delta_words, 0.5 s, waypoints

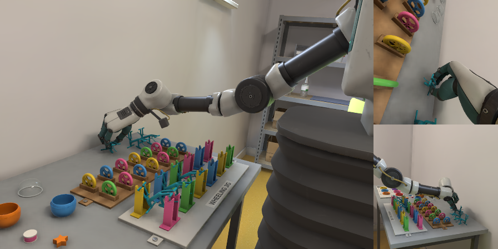R -216 323 874, -34 86 38, -75 0 -66, 11, tips 15 33 124, 24 60 125, 6 59 125, -10 40 66, -22 39 60. Base. Camera 359, 3 26 96, 100 -10 0

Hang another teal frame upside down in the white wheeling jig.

R left 1 down 3 tipaway 0 close 11t500506500i500492500m500495499r500500500l500500500 B500500500
